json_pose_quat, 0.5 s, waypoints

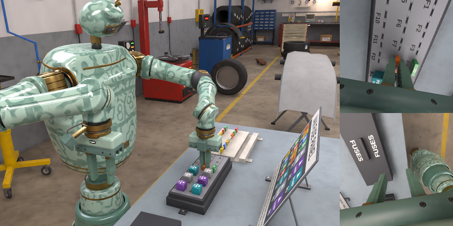R 355 -384 222, -1 0 -100, -100 -7 1, 40. L 474 43 68, 0 0 -100, 100 1 0, 7. Base. Camera 819 -911 618, -43 84 -32, 90 45 -3
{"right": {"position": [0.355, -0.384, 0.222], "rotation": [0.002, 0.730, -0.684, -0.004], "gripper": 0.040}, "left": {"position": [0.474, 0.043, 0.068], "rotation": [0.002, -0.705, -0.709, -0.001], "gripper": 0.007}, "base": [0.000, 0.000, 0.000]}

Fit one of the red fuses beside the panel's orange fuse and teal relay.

{"right": {"position": [0.355, -0.383, 0.222]}, "left": {"position": [0.474, 0.045, 0.076], "gripper": 0.022}}
